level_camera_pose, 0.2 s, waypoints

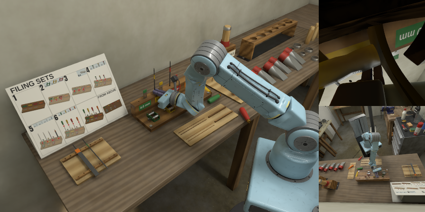R -21 725 994, -85 0 52, -52 0 -85, 3. Camera 819, -1 63 77, 100 1 0
R495681498415500552448500415003

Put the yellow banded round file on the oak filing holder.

R495681498415500553447500415000
